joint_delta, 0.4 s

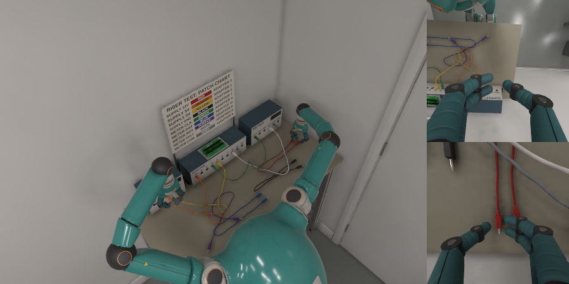R joints 101 102 -102 62 114 -74 -27, 429 -681 889, 1 -3 -100, 100 8 1, 22, tips 0 -20 146, 12 19 147, -12 19 147. L joints 159 78 -85 106 135 -109 -21, 349 185 1221, 6 0 -100, 0 100 0, 16, tips 0 17 145, 12 -16 146, -12 -16 146. Torso joints 413. Base. Camera -342 419 2305, 56 -37 -74, -62 -78 -8

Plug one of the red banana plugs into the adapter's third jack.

R468485494492520534492499i500500500m500500499 L500500500500500500500501t500499500i500501500m500500500 B500500500
